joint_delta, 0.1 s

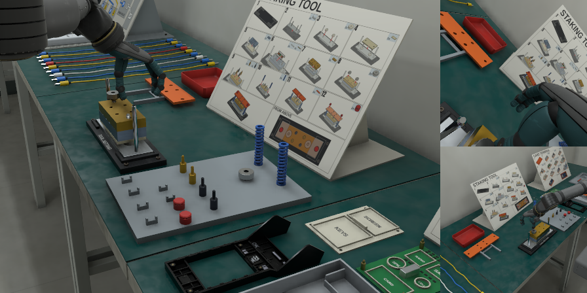R joints 56 87 85 126 -127 74 77, 482 90 92, 1 0 -100, 100 -2 1, 54, tips 10 9 105, 18 76 105, 3 77 105. Torso joints 577. Base. Camera 176 -869 434, 42 81 -42, 89 -46 1

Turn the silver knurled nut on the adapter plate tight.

R518498498538494509516507t497492499i500500500m500500500 B500500500
